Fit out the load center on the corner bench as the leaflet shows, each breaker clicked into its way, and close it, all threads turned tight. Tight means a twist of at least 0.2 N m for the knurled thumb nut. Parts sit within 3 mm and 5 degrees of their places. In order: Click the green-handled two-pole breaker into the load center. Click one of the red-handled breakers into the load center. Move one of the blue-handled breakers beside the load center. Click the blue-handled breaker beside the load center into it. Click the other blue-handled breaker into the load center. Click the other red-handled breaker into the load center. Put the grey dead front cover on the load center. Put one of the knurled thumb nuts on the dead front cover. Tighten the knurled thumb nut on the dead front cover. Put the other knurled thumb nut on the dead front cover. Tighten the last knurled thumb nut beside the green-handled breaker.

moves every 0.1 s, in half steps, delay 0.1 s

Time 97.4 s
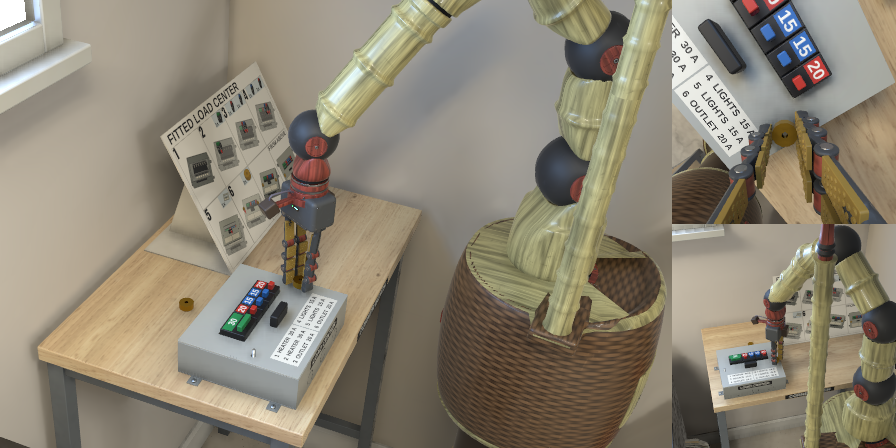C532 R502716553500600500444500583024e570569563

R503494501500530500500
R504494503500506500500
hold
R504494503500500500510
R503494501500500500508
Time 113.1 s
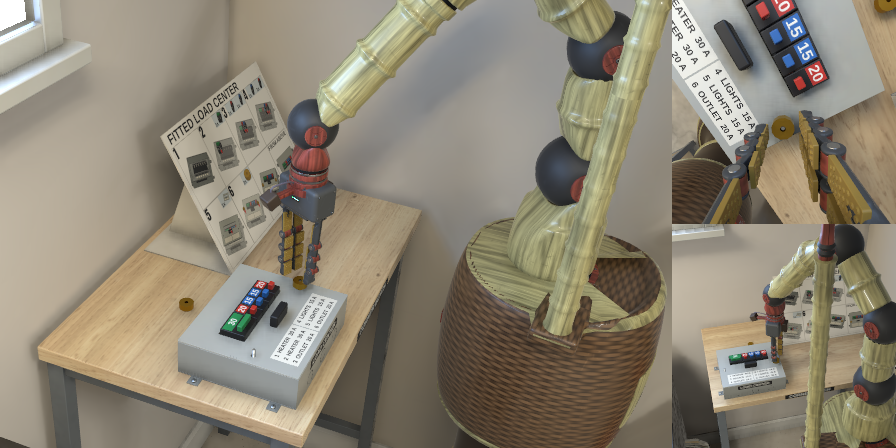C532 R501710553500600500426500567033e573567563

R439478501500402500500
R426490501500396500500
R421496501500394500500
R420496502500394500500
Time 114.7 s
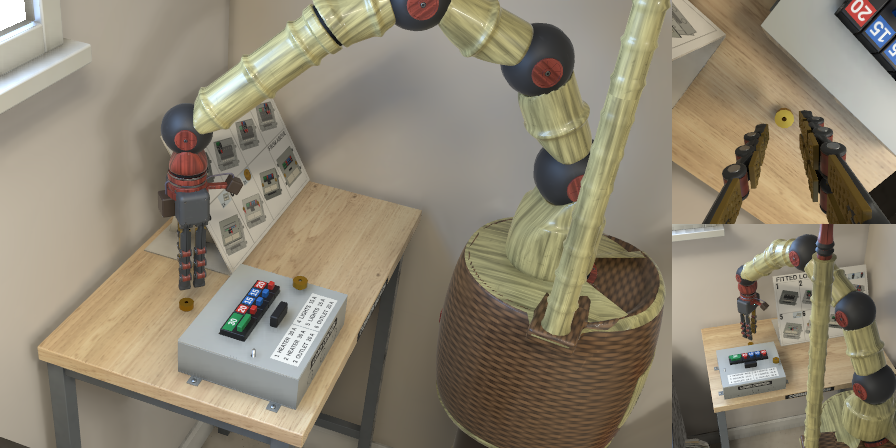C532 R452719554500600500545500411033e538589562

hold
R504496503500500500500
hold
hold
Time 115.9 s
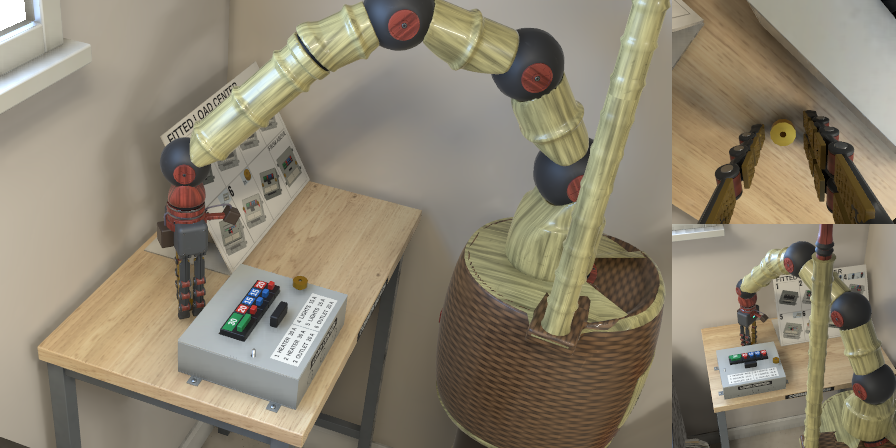C532 R451733553500600500542500409042e532597561

R503496501
hold
R503498501501500502475
hold
R504496503500500500500
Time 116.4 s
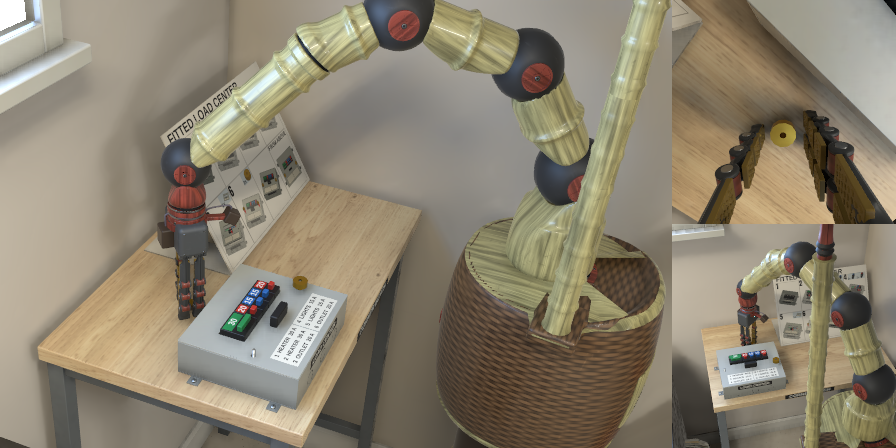C532 R451734553500600500542500409042e532597561

hold
R501496502
hold
hold
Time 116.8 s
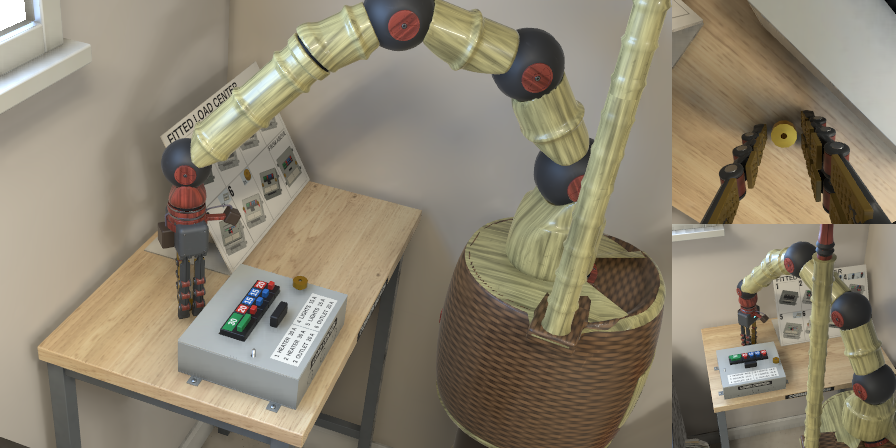C532 R451734553500600500542500409033e532597561

hold
hold
hold
R503496501500500500490
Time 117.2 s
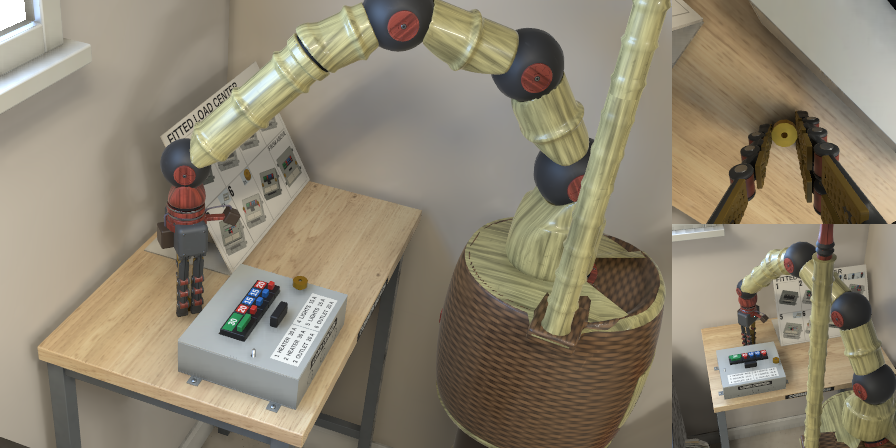C532 R451734553500600500542500409024e532597561

hold
R503492501
R503480501500498500500
R503460501500488500500
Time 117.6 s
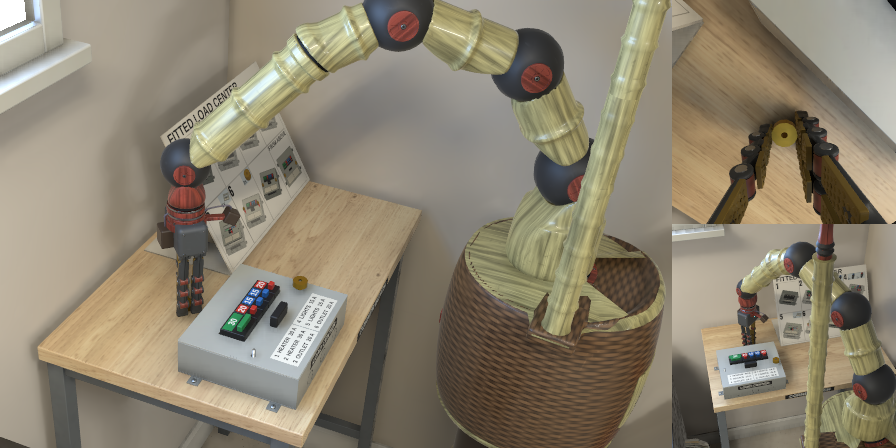C532 R451733553500600500542500409024e532597561

R503434501500458500500
R505412497500424500500
R512408489500400500500
R522414477500388500500
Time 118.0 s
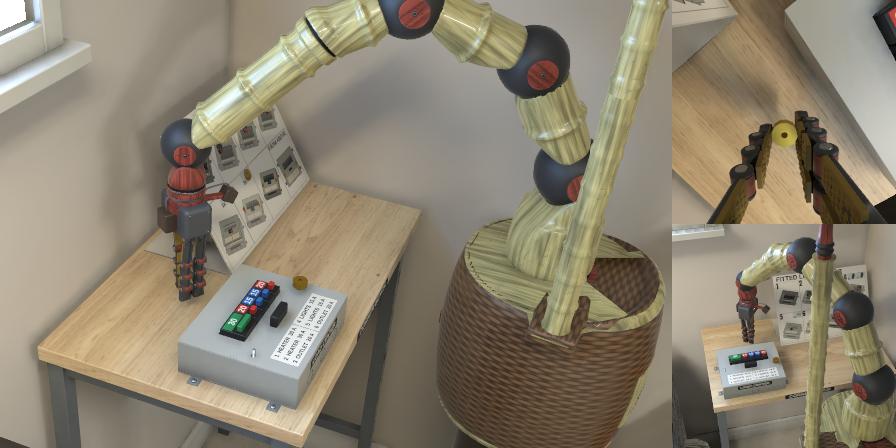C532 R451722553500600500566500425024e536591561

R532432463500386500500
R540446447500386500500
R555470432499384498500
R562482422499384498500
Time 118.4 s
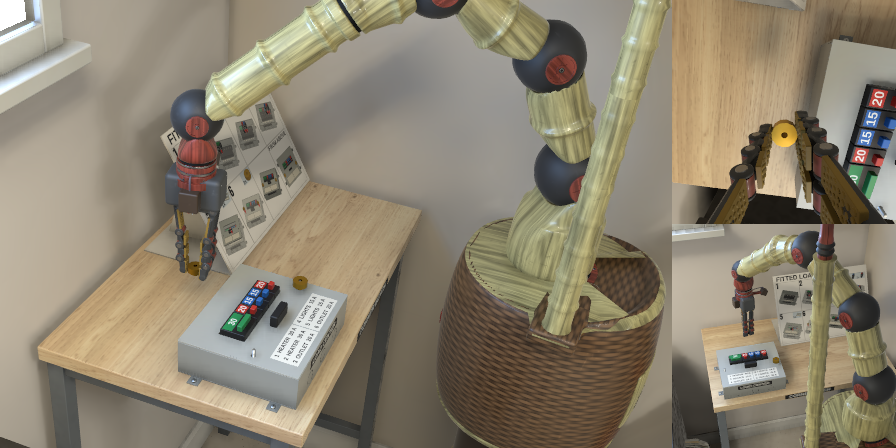C532 R457708546499600500600501495024e545582558

R569492416500386500500
R571494412500386500500
R573496411499384498500
R571496412499386498500
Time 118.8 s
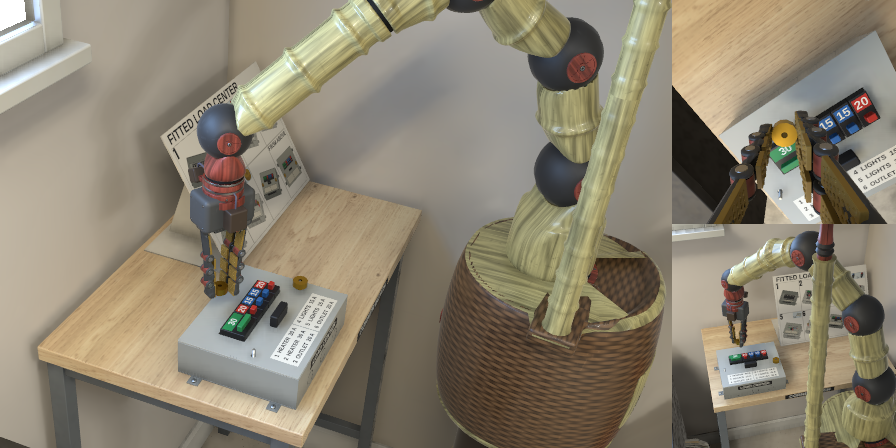C532 R470706528499600501571500570024e554577551

R567496417499392498500
R560496425499402498500
R546496446497428499500
R530498466497454499500
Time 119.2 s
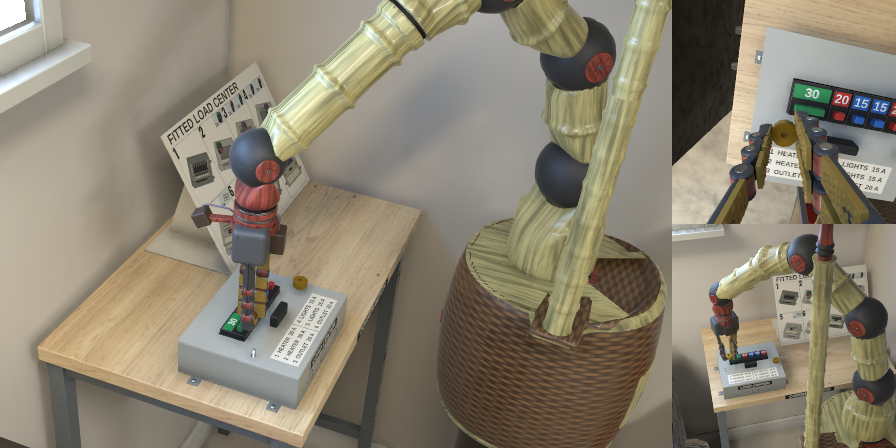C532 R484706511500600501502499600024e561574544

R515496485497478499500
R505496497
R503496501500500500500
hold
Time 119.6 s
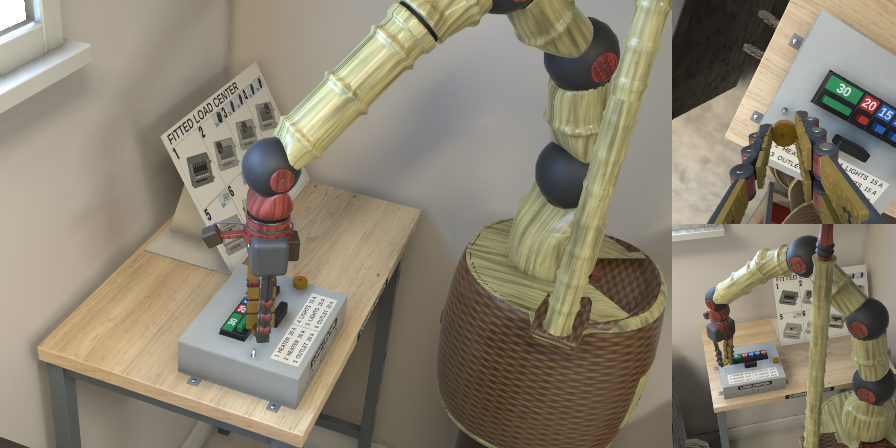C532 R487706506500600500480500598024e562574543

hold
hold
hold
R496504502
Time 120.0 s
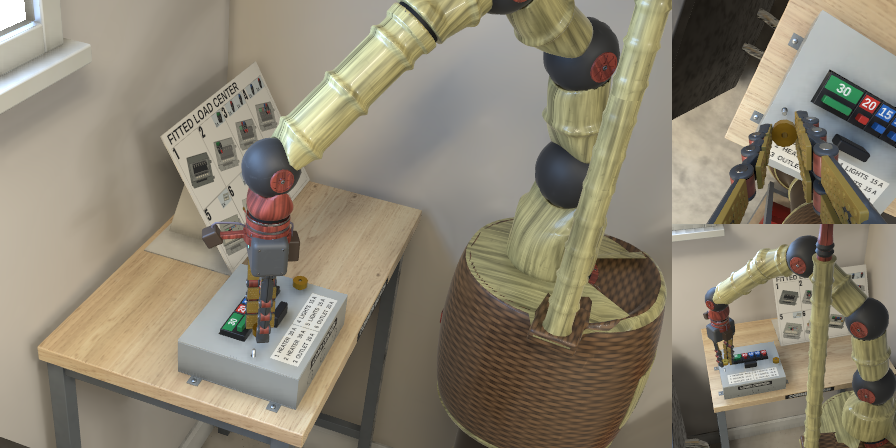C532 R487706506500600500481500598024e562574543

R491512500
R490520498
R493520499
R500520500
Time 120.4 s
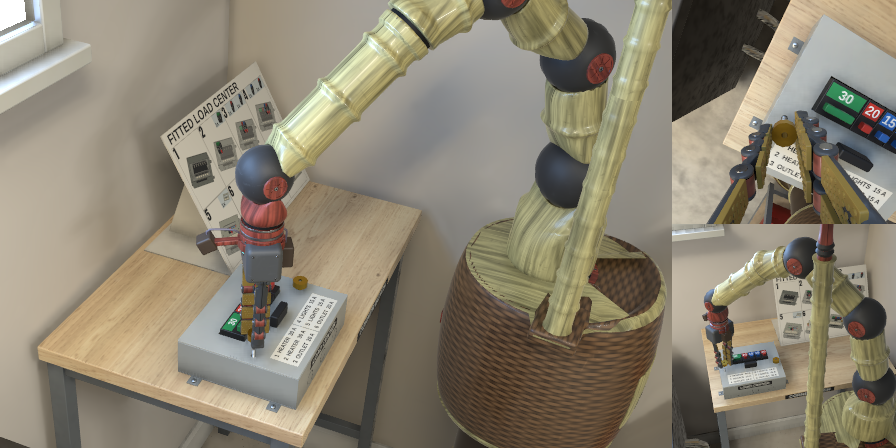C532 R485710506500600500481500598024e560576542

R503516501
R505512502
R504508503
hold
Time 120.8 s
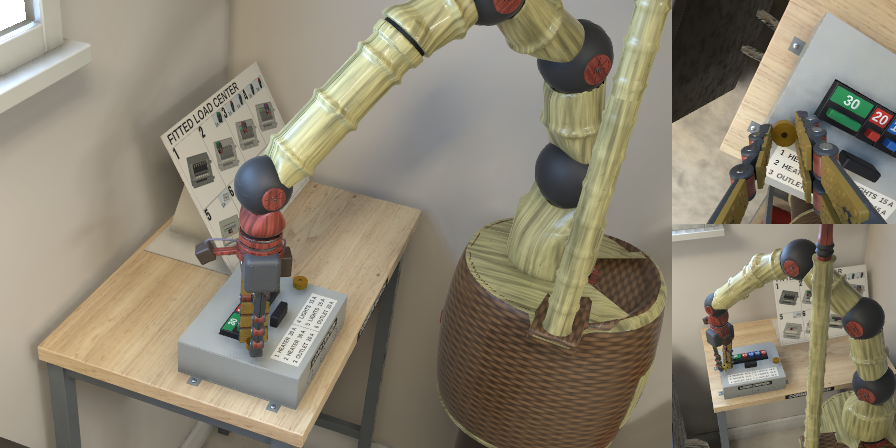C532 R485714506500600500481500598024e558577541

hold
R503496501
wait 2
R503502501
R503508501500508500500
R503508501500548500500
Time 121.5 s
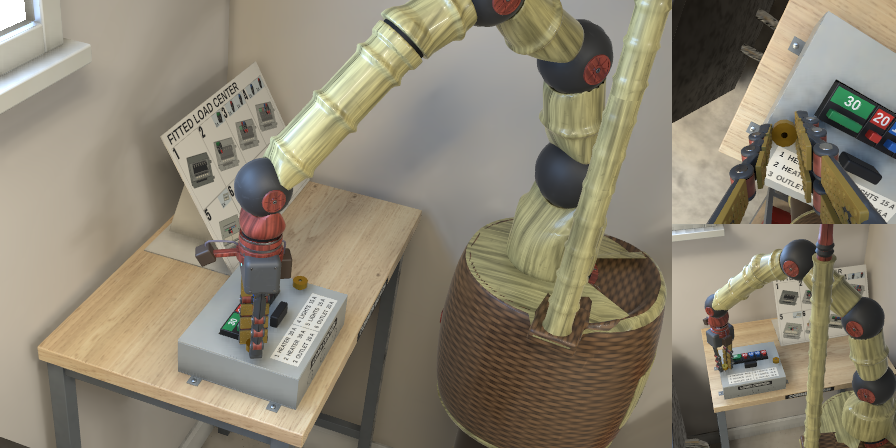C532 R485714506500600500481500598024e558578541

R503502501500594500500
R503498501500620500500
R504498503500624500500
R504498503500624500500
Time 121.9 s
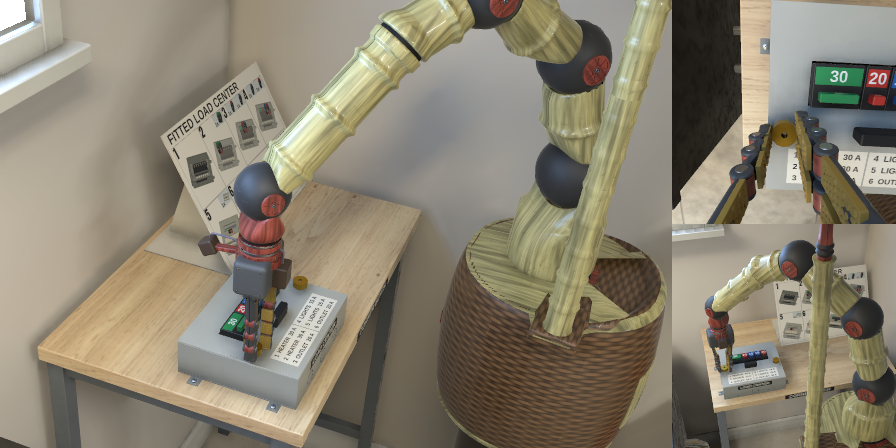C532 R485716506500600500535500594024e557579540

R504498503500626500500
R504498503500626500500
R504498503500626500500
R504498503500624500500
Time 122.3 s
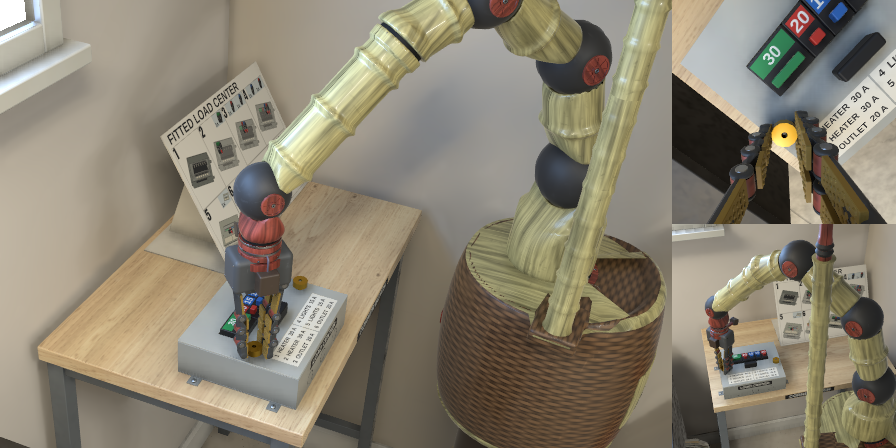C532 R485716506500600500595500531024e557579541

R504498503500624500500
R504498503500626500500
R505498502500626500500
R505498502500624500500
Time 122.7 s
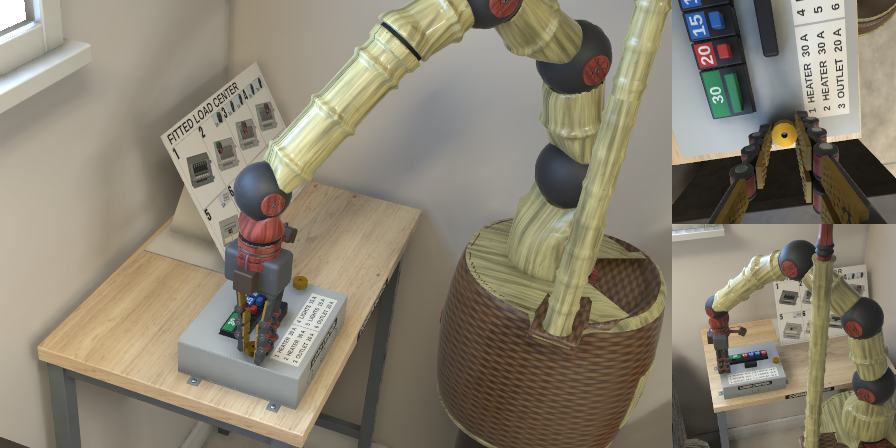C532 R485716506500600500584500446024e557579541

R505498502500624500500
R505498502500626500500
R505498502500626500500
R504498500500624500500
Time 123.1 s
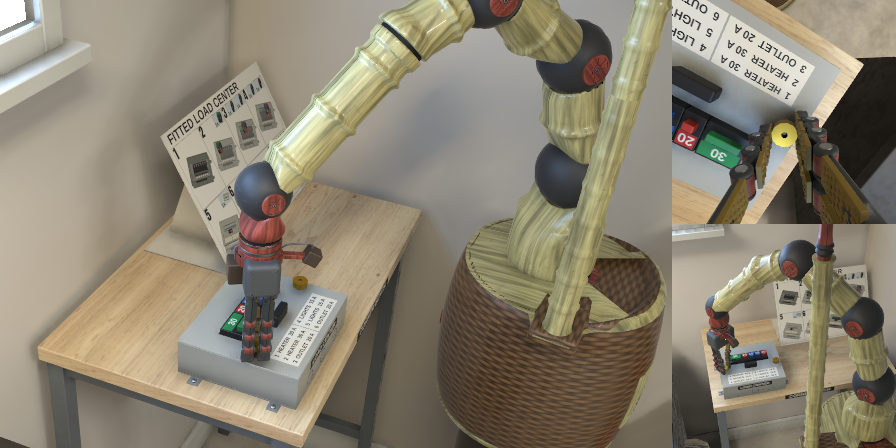C532 R485716506499600500511500401024e557578541

R504498500500624500500
R504498500500626500500
R504498500500626500500
R504496500500624500500
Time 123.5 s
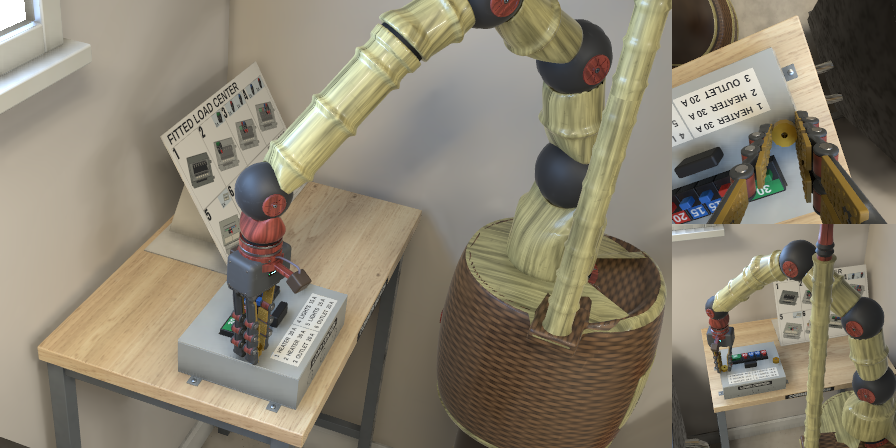C532 R485716506499600500429500429024e557579541

R503496501500624500500
R503496501500626500500
R503496501500626500500
R503494501500624500500
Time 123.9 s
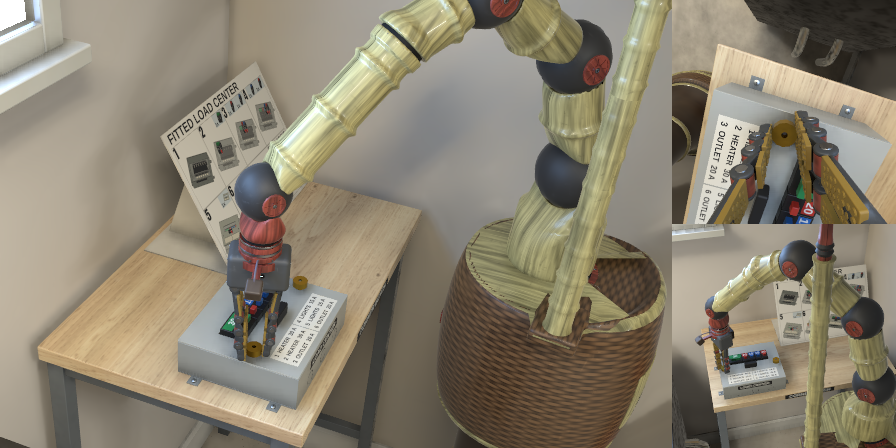C532 R485716506500600500401500510024e557579540

R503494501500616500500
R503494501500576500500
hold
R503494501500506500500
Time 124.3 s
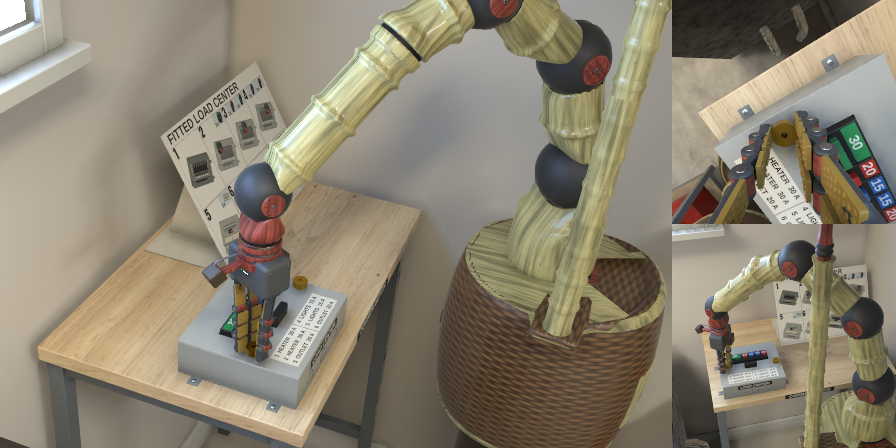C532 R485716506500600500435500576024e557579540

hold
hold
R503494501500500500510
R503494501500500500509
hold
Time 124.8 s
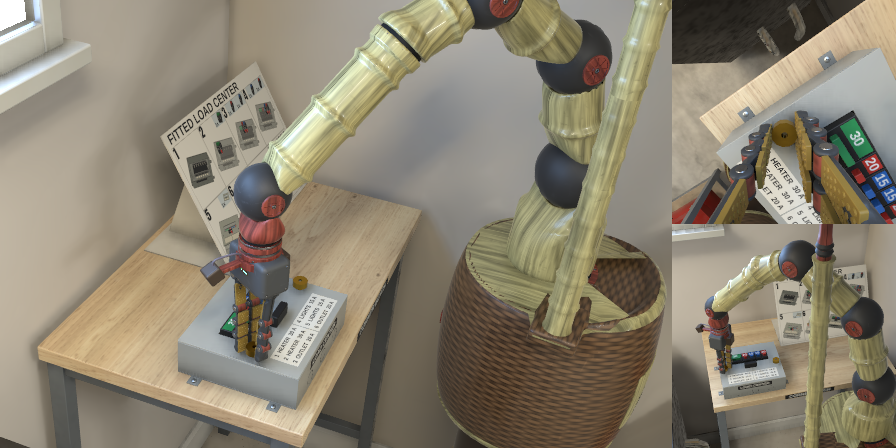C532 R485716506500600500437500578024e557579540

hold
hold
hold
R503496501
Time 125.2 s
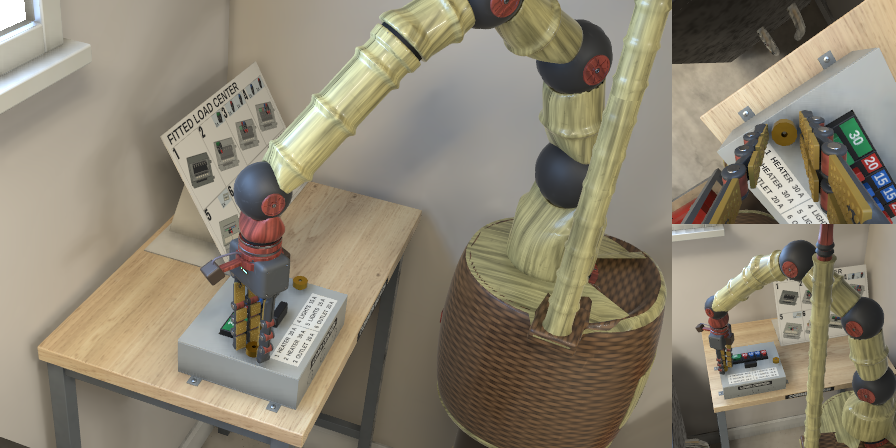C532 R485716506500600500437500578033e557579540

R503488501
R503482501498492501500
R503484501498452501500
R504492503500406500500
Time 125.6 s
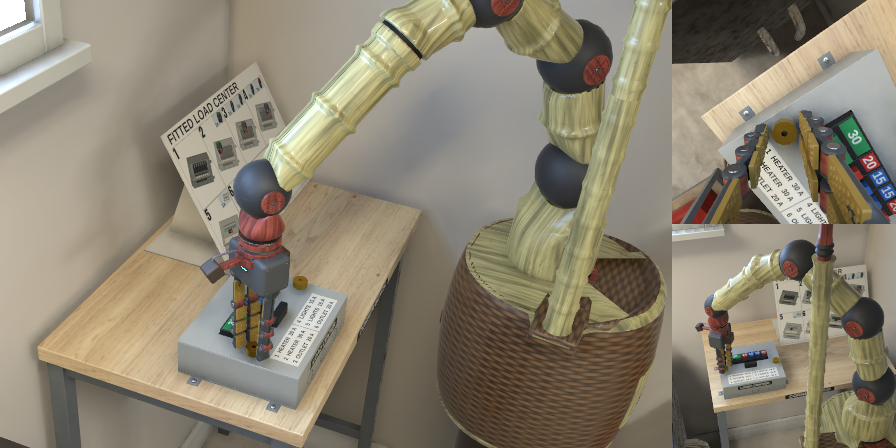C532 R485714506500600500436500576033e558578541

R503496501500382500500
R503496501500378500500
R503496501500378500500
R504496503500378500500
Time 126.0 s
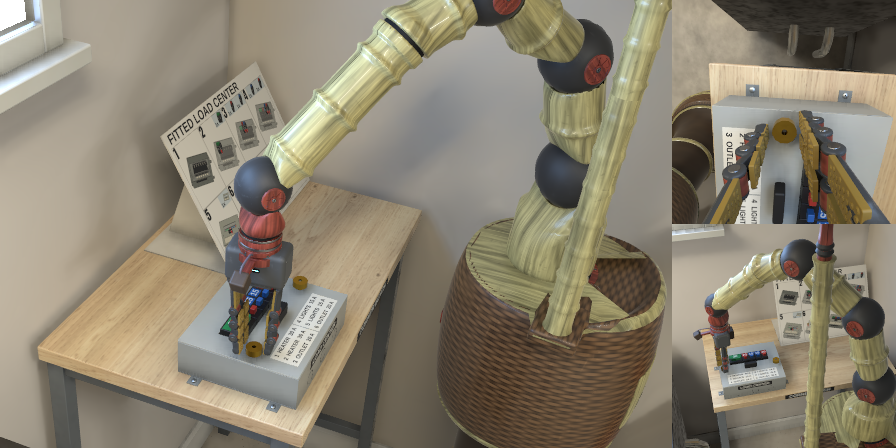C532 R485714506500600500401500512033e558578541

R503496501500378500500
R503496501500378500500
R503496501500378500500
R503496501500378500500
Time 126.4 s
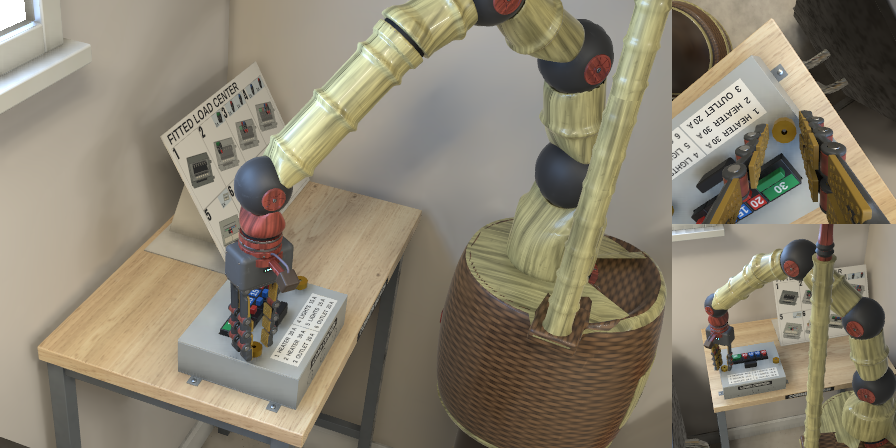C532 R485714506500600500427500432033e558578541

R503496501500378500500
R503496501500378500500
R503496501500378500500
R503498501500378500500
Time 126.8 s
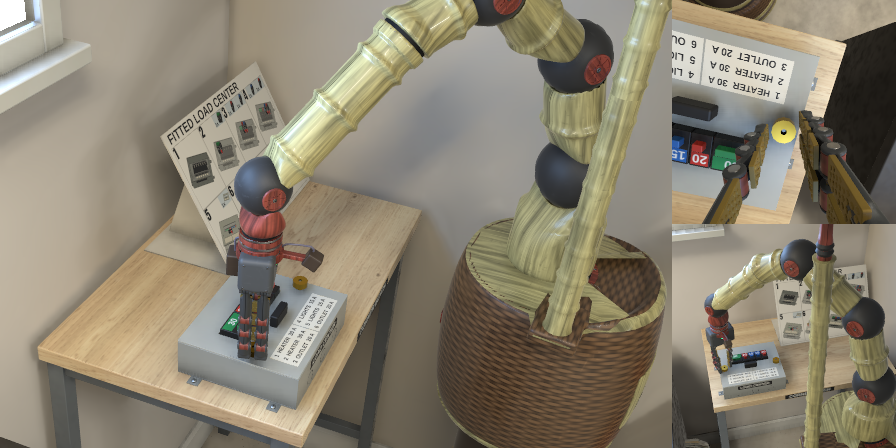C532 R485714506500600500505500400033e558578541

R504498503500378500500
R504496503500378500500
R503496501500378500500
R503496501500378500500
